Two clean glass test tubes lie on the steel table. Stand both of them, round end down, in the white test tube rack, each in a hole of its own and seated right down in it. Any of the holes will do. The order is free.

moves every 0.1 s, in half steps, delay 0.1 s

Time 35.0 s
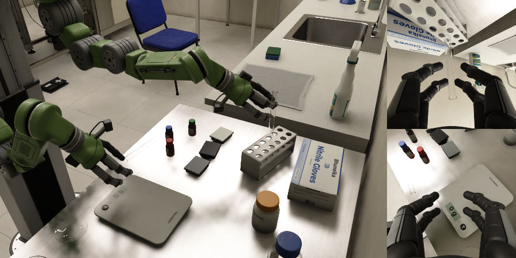C535 R451645412550582528548501412046t518469647i518531647m482532646r482469646e374646427 L554622454581557513487495599033t518525646i518476646m482487646r482514646e443599493

L500500504508504504500
L500500504508506502500
L498504504504504502500
L498508504
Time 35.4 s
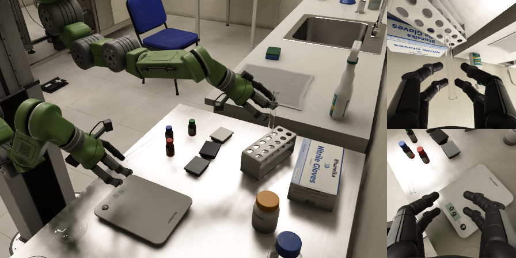C535 R451645412550582528548501412046t518469647i518531647m482532646r482469646e374646427 L554622454580558514491489599033t518525646i518476646m482487646r482514646e444597493

L498512502
L496520502
L496530502
L498536502
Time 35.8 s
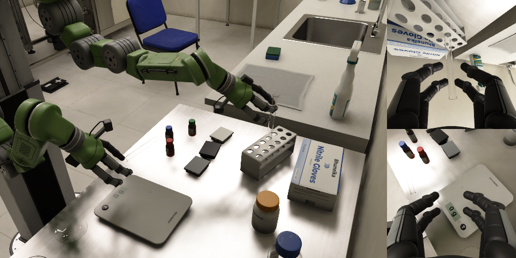C535 R451645412550582528548501412046t518469647i518531647m482532646r482469646e374646427 L554626454580559514491489599033t518525646i518476646m482487646r482514646e444599494

L498542504
L496546504
L496544502
L498536502
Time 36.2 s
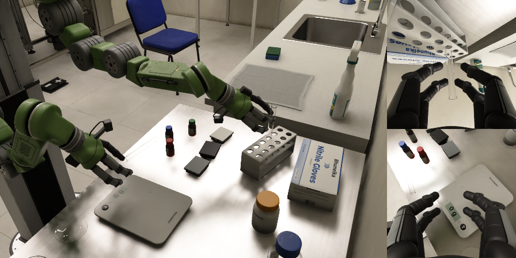C535 R451645412550582528548501412046t518469647i518531647m482532646r482469646e374646427 L554635454580559514491489599033t518525646i518476646m482487646r482514646e443603494

L498528502
L496520504
L496512502
L498506502
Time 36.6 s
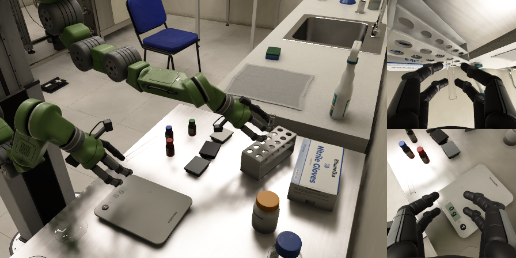C535 R451645412550582528548501412046t518469647i518531647m482532646r482469646e374646427 L554642454580559514491489599033t518525646i518476646m482487646r482514646e443606494

hold
hold
Lm500495499r500506500
Lm500489499r500512499
Lm500491497r500510498
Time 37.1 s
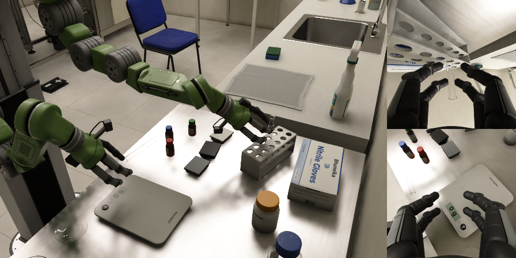C535 R451645412550582528548501412046t518469647i518531647m482532646r482469646e374646427 L554643454580559513491489599033t518525646i518476646m482487646r482514646e443607494

Lm500487499r500513499
Lm500494501r500505501
Lm500497503r500501502
Lm500501502
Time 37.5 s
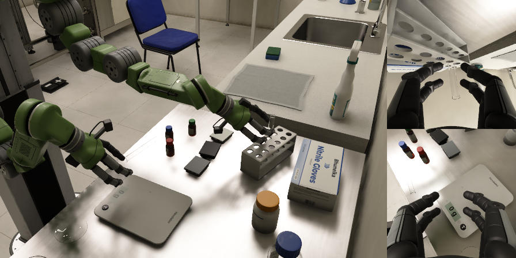C535 R451645412550582528548501412046t518469647i518531647m482532646r482469646e374646427 L554643454580559514491489599033t518525646i518476646m482474644r482527645e443607494

Lm500502501
Lr500498500
hold
hold
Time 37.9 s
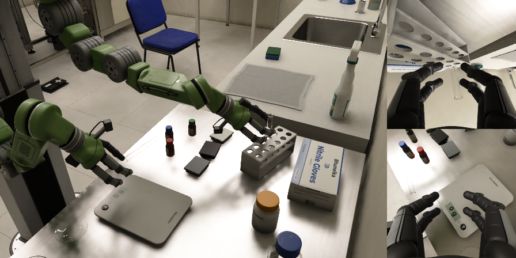C535 R451645412550582528548501412046t518469647i518531647m482532646r482469646e374646427 L554643454580559514491489599033t518525646i518476646m482475646r482525647e443607494

R500496526498494500500 L488484502
R501494556498486500500 L476466502
R501492590500476500500 L466442508500498500500
R502492614500468500500 L462426523500496500500
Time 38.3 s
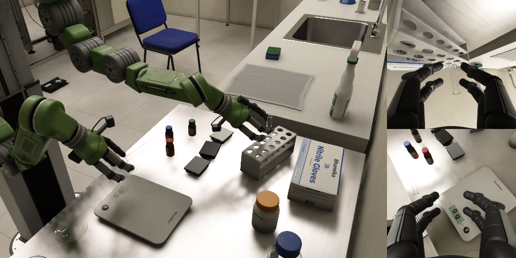C535 R452644418549582530552500415046t518469647i518531647m482532646r482469646e374645430 L552640454580559513491489599033t518525646i518476646m482475646r482525646e441607494

R502494626500466500500 L481430564500488500500
R504496624500466500500 L505444606500482500500
R505502608500470500500 L520458628500478500500
R505510588500474498500 L528464634500476500500
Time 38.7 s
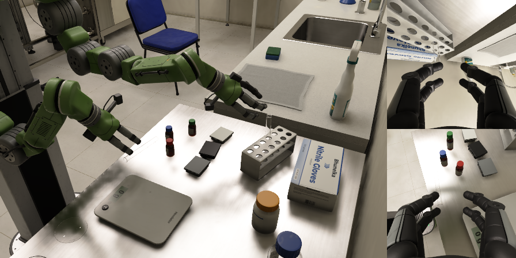C535 R452643444540582541571500430046t518469647i518531647m482532646r482469646e373643439 L548626467579559519484489598033t518525646i518476646m482475646r482525646e438607500

R501522554500484498500 L528466632500476500500
R500528524 L526466626500478500500
R498522508502498500500 L521470612502480500500
R496510500 L517472594502482500500
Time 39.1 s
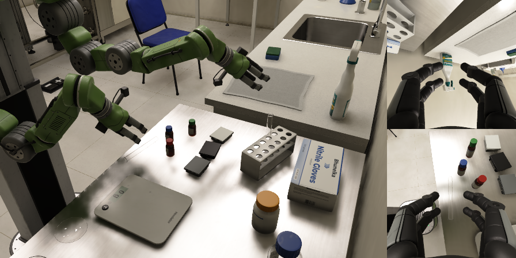C535 R452648457535582545579499439046t518469647i518531647m482532646r482469646e374646444 L554619496574559532468490594033t518525646i518476646m482475646r482525646e442607510

R496502498e474460508 L513480572500486500500
L509488550500492500500
Re476458506 L504496526
Re476458506 L498498506
